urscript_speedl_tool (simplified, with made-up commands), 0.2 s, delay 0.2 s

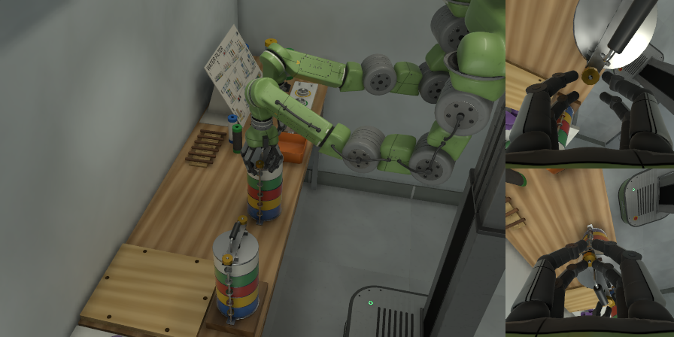R 57 952 1354, -2 100 -1, 85 1 -53, 6, tips 18 -11 147, 18 11 147, -18 11 147, -18 -11 147. L 18 964 1190, -1 100 0, 97 1 24, 34, tips 18 25 147, 18 -25 147, -18 -25 147, -18 25 147. Base. Camera 1224, 0 63 77, 100 1 0

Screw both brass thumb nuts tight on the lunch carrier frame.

right: speedl(in_tool([0.000, 0.000, 0.000, 0.00, 0.00, 0.00]), a=5)
right: rq_move(244)
right: set_thumb([0.000, 0.000, 0.000])
right: set_index([0.000, 0.000, 0.000])
right: set_middle([0.000, 0.000, 0.000])
right: set_ring([0.000, 0.000, 0.000])
left: speedl(in_tool([-0.003, -0.001, 0.002, -0.01, -0.01, 0.06]), a=5)
left: rq_move(218)
left: set_thumb([0.000, 0.008, 0.000])
left: set_index([0.000, 0.000, 0.000])
left: set_middle([0.000, 0.012, 0.000])
left: set_ring([0.000, 0.000, 0.000])
set_base([0.000, 0.000, 0.00])
